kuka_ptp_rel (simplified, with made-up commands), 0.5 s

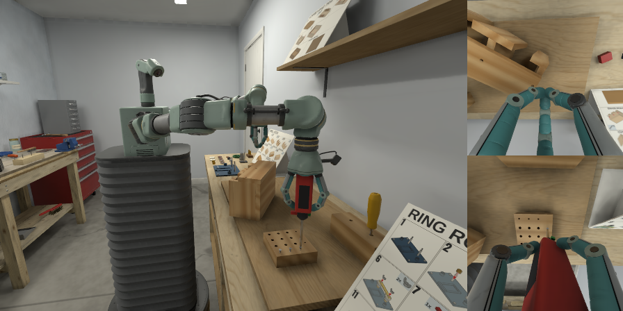R joints 111 60 -117 51 -111 107 -107, 510 -611 196, 2 -1 -100, -49 -87 0, 34, tips 0 -18 144, 25 15 144, -26 10 145. L joints 100 -5 -80 61 -130 127 140, 533 -91 264, 1 -2 -100, -47 88 -2, 0, tips 0 7 147, 7 -4 147, -6 -4 147. Torso joints 405. Base. Camera 221 -1138 462, 18 96 -22, 98 -18 -1

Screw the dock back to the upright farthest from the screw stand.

R: PTP_REL {A1 3.15, A2 -0.34, A3 -1.15, A4 -0.14, A5 -1.29, A6 2.96, A7 -1.50}
R: GRIP(19.2)
R: SET_index({index_x -1.0, index_y 0.2, index_z 0.0})
R: SET_middle({middle_x 1.1, middle_y 0.0, middle_z -1.0})
L: PTP_REL {A1 0.00, A2 0.27, A3 0.11, A4 0.57, A5 -0.02, A6 0.05, A7 0.29}
